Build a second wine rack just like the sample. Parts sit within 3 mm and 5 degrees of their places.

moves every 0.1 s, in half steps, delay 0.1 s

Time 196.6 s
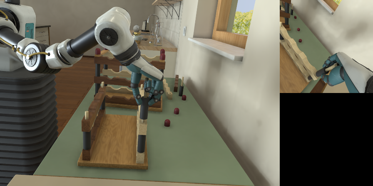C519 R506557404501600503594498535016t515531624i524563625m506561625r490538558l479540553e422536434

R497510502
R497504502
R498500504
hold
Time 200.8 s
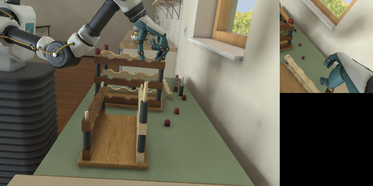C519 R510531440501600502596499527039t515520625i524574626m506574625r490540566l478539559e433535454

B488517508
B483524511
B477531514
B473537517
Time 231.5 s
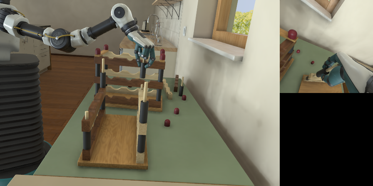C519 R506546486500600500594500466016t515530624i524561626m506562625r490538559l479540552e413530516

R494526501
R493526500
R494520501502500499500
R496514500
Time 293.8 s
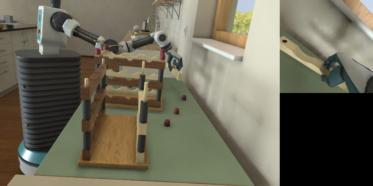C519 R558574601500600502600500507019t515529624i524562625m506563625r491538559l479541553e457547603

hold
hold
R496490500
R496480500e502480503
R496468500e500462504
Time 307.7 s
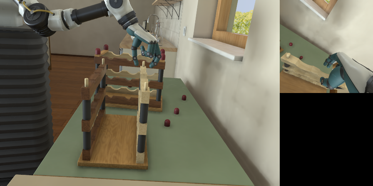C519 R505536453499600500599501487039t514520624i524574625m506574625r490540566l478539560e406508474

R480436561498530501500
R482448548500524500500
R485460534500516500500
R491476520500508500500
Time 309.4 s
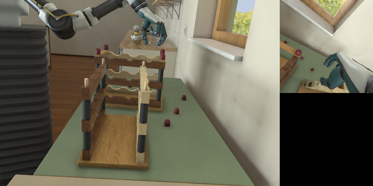C519 R515523497498600499599501484039t514520624i524574625m506574625r490540566l478539560e419511493

R497496499 B499501572
B500501577
B500501580
B500501581
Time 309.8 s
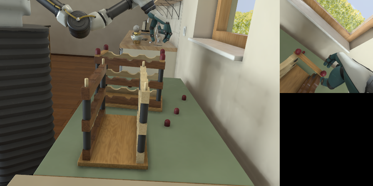C519 R524523537499600499600501505039t514520624i524574625m506574625r490540566l478539560e431511512

B500501583
B500501583
B499501581
B499501578
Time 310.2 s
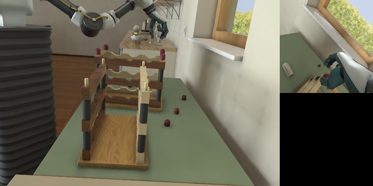C519 R524523584499600499596502530039t514520624i524574625m506574625r490540566l478539560e440511537

B500500575
B500500571
B500501565
B500501558
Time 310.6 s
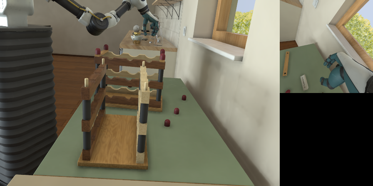C519 R514523625499600498587502550039t514520624i524574625m506574625r490540566l478539560e442511561

B500501550
B499500543
B500500533
B500500524
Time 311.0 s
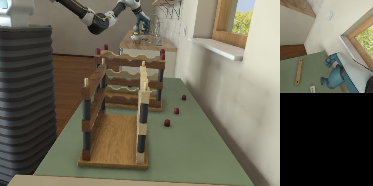C519 R503523650500600498579501562039t514520624i524574625m506574625r490540566l478539560e440511578

B500501515
hold
hold
hold
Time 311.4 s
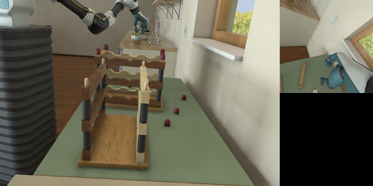C519 R499523656500600498576501565039t514520624i524574625m506574625r490540566l478539560e439511583

hold
hold
hold
hold
R490518499500504500500
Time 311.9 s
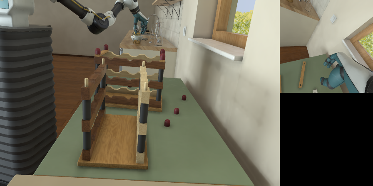C519 R499523656499600498576501564039t514520624i524574625m506574625r490540566l478539560e439511583

R482544501500510500500
R470576504500518500500
R459594506499526498500
R451606504499530498500
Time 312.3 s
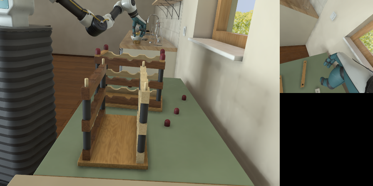C519 R497531657499600498580502560039t514520624i524574625m506574625r490540566l478539560e436516582

R445610502500532500500
R443610499502532499500
R442612497500532500500
R441610495500532500500
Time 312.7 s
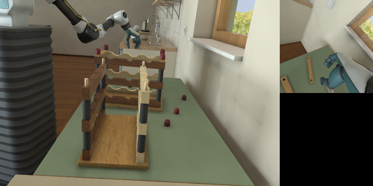C519 R487552657499600499591501542039t514520624i524574625m506574625r490540566l478539560e424527582

R440608494502532499500
R439606492501532497500
R438606490501530497500
R441598491500528500500
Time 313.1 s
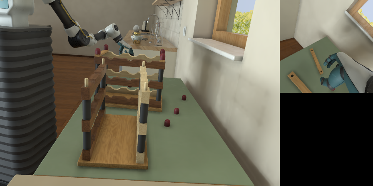C519 R476574656499600499598501521039t514520624i524574625m506574625r490540566l478539560e411534582

R446588490500524500500
R457572491502520499500
R467558492502514499500
R480536493502508499500
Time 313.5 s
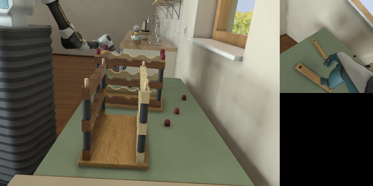C519 R466592655500600500600500505039t514520624i524574625m506574625r490540566l478539560e401538584

R488518495500504500500
R493506497
R497500499
hold
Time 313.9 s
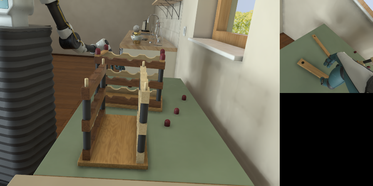C519 R463598654500600500600500500039t514520624i524574625m506574625r490540566l478539560e399538584

hold
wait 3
R500496500
hold
hold
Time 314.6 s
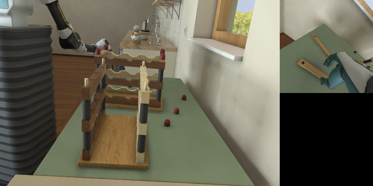C519 R464598654500600500600500501039t514520624i524574625m506574625r490540566l478539560e399538584

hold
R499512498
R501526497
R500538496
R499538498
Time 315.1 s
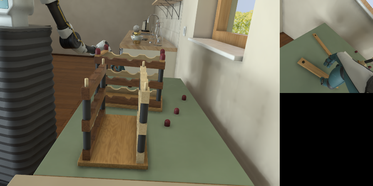C519 R464602654500600500600500501039t514520624i524574625m506574625r490540566l478539560e399538585

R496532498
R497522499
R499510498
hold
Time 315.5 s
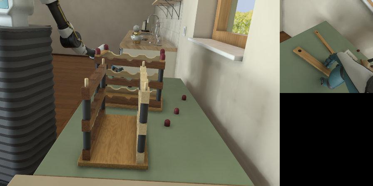C519 R464608654500600500600500501039t514520624i524574625m506574625r490540566l478539560e400537587

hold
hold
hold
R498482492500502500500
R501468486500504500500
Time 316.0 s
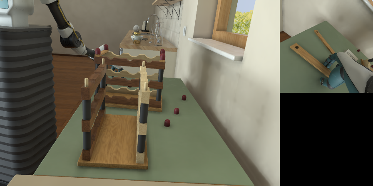C519 R464609654500600500600500501039t514520624i524574625m506574625r490540566l478539560e400536587

R506456471500506500500
R509454460500508500500
R508460458
R504468467500506500500
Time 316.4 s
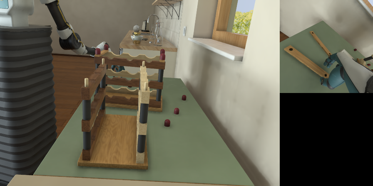C519 R465602649500600500600500497039t514520624i524574625m506574625r490540566l478539560e400539581

R501482483
hold
hold
hold
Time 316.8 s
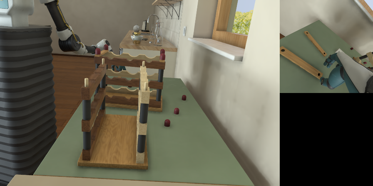C519 R466598645500600500600500494039t514520624i524574625m506574625r490540566l478539560e401540577

R497496499
hold
hold
B503501500
B512502501
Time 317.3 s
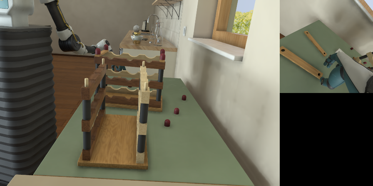C519 R466598645500600500600500494039t514520624i524574625m506574625r490540566l478539560e401540577

B523504502
B531506503
B533507503
B529506502
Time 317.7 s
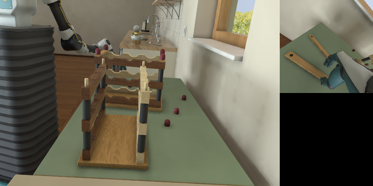C519 R466598656500600500600500495039t514520624i524574625m506574625r490540566l478539560e401540586

B518504501
hold
hold
hold
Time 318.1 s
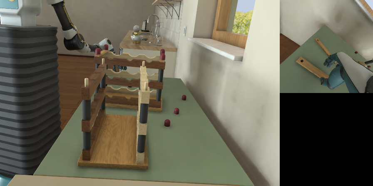C519 R466598664500600500600500495039t514520624i524574625m506574625r490540566l478539560e402541594

hold
hold
hold
hold
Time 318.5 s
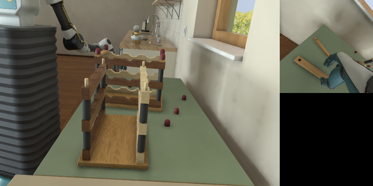C519 R466598663500600500600500495039t514520624i524574625m506574625r490540566l478539560e402540594

hold
hold
hold
R499496498
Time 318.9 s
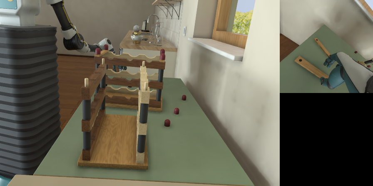C519 R466598663500600500600500495039t514520624i524574625m506574625r490540566l478539560e402540594

R500496500
hold
hold
hold
R499500505
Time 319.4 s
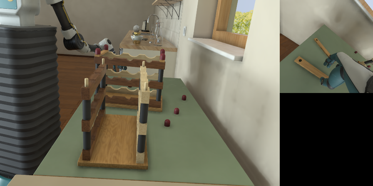C519 R467598663500600500600500495039t514520624i524574625m506574625r490540566l478539560e402540594

R499504514502502499500
R499516517502504499500
R499526514
R500534507
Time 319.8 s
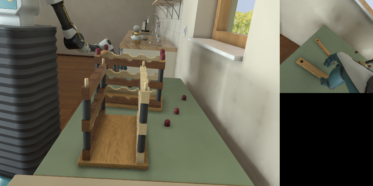C519 R467600665500600501600500494039t514520624i524574625m506574625r490540566l478539560e402539597

R499534503
R497530499
R497520499
hold
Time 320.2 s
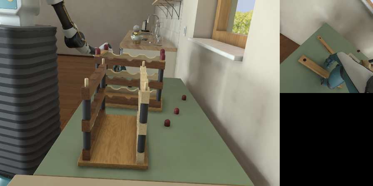C519 R467607666500600500600500493039t514520624i524574625m506574625r490540566l478539560e402538600

hold
hold
R499498498
R499500498
R499502498
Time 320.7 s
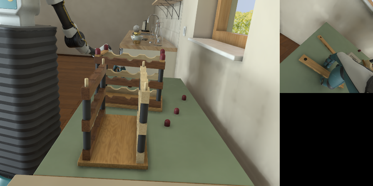C519 R467608666500600501600500494039t514520624i524574625m506574625r490540566l478539560e402538601

R497502499
R497502499
R497502499
R499502498
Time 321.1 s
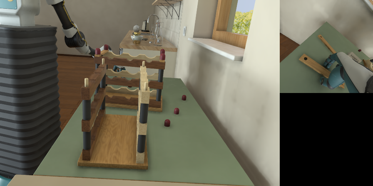C519 R467610666500600501600500494039t514520624i524574625m506574625r490540566l478539560e402538601

R499496498t501500500
hold
hold
R497496499
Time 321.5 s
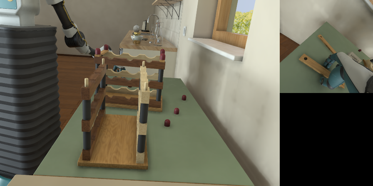C519 R467609666500600501600500494039t515520624i524574625m506574625r490540566l478539560e402537601

hold
hold
Rt500505500i500496500m500495500
hold
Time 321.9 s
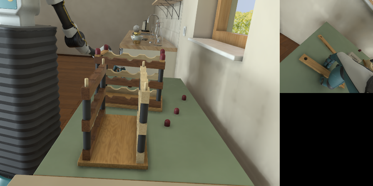C519 R467609666500600501600500494039t515520624i524574625m506573625r490540566l478539560e402538601

Ri500496500m500495500
Rt500504500i500496500m500495500
Rt500504500i500496500m500495500
Rt500504500i500496500m500495500
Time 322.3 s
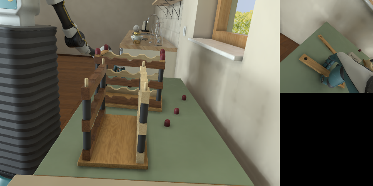C519 R467609666500600501600500494027t515526624i524568625m506566625r490540566l478539560e402538601

Rt500504500i500496500m500495500
Rt500499500i500496500m501500500
Ri500496501m500501500
Rt500504499i499500500m500498499
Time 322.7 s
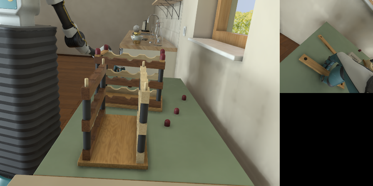C519 R467609666500600501600500494022t515526625i524564625m507564626r490540566l478539560e402538601

Rt501512497i499498499m499494498r500501498l501501499
Rt501518496i499495498m500491497r500500497l501501497
Rt501518495i499492498m500491497
Ri499492497r500500497l501500497
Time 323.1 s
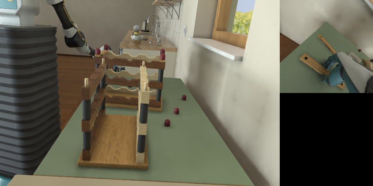C519 R467609666500600501600500494019t515529624i524564625m506563625r490540564l479540558e402538601

Rm499490496r500500497
Rl500500498
Rr500500497l500500498
Rr500498498l500500498
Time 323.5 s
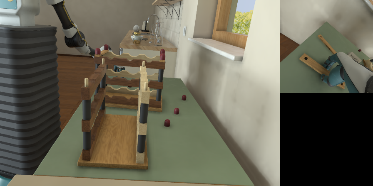C519 R467609666500600500600500494019t515529624i524563625m506563625r490540561l479540555e402538601

hold
hold
hold
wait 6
R499474498500502500500
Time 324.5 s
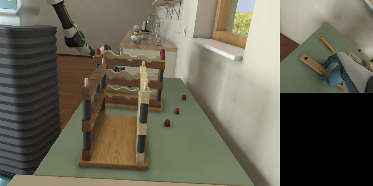C519 R467609666500600501600500494019t515529624i524563625m506563625r490538559l479540553e402538601

R503450498
R523422496499506498500
R542406492499508498500
R557396490500512500500
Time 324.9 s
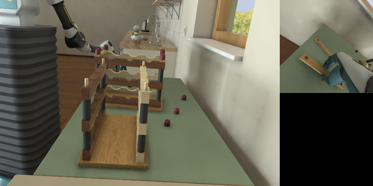C519 R470600666500600500600500491019t515529624i524563625m506563625r490538559l479540553e403538599

R560396488498512501500
R563396484498512501500
R561394482497512499500
R560394480499512498500
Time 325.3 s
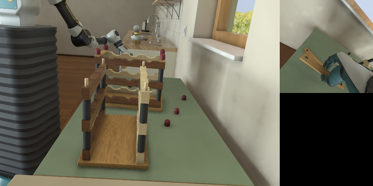C519 R482580663500600500599500483019t515529624i524563625m506563625r490538559l479540553e412535599

R557394478500512500500
R557392475500512500500
R555392475500512500500
R554392473499512498500
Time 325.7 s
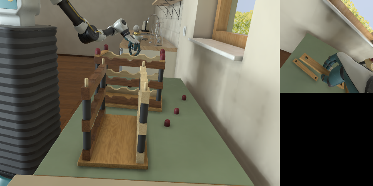C519 R493560659500600499597500475019t515529624i524563625m506563625r490538559l479540553e422528600

R553394471500512500500
R552392469500512500500
R549394469500512500500
R543400467499510498500
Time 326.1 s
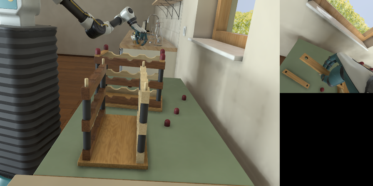C519 R504541654500600500595500467019t515529624i524563625m506563625r490538559l479540553e432520601

R537414469501508497500
R529430474502506499500
R519446482502504499500
R510468489
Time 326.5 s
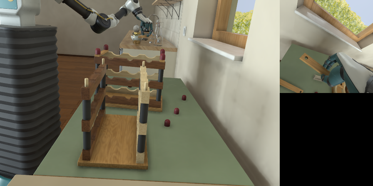C519 R511525649501600500593499463019t515529624i524563625m506563625r490538559l479540553e439511602

R501486495
hold
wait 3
R495496499
hold
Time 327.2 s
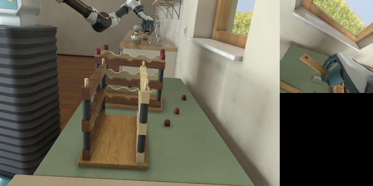C519 R513523648501600500593499462019t515529624i524563625m506563625r490538559l479540553e441510602

hold
hold
hold
B499499495
B498498487
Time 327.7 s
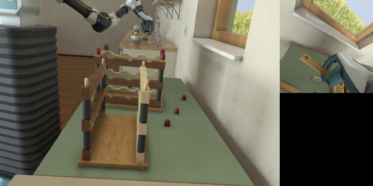C519 R512523648501600500593499462019t515529624i524563625m506563625r490538559l479540553e441510602

B496496477
B494494468
B493492459
B492491450
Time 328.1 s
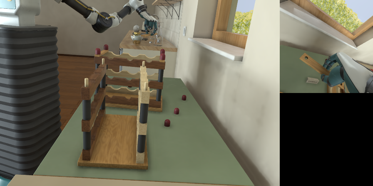C519 R518523632501600500589499455019t515529624i524563625m506563625r490538559l479540553e443510593

B490490443
B488489436
B488488430
B487488425
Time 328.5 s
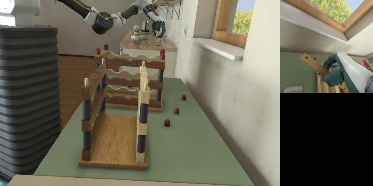C519 R528523593501600500580499440019t515529624i524563625m506563625r490538559l479540553e447510570

B486487422
B485486419
B485486418
B485486417
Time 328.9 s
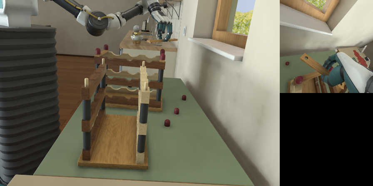C519 R530523541501600500564499423019t515529624i524563625m506563625r490538559l479540553e446510537

B486487418
B486487420
B486487423
B487488428
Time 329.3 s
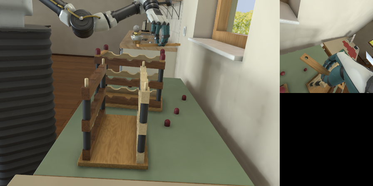C519 R519523487501600500544499410019t515529624i524563625m506563625r490538559l479540553e437510504

B488489432
B490489438
B491490445
B492492453
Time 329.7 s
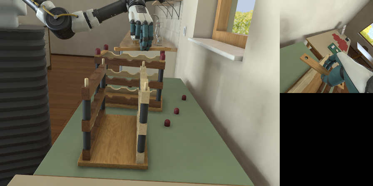C519 R501523447501600499525499403019t515529624i524563625m506563625r490538559l479540553e423510479

B493494462
B495495472
B497496481
B499498490
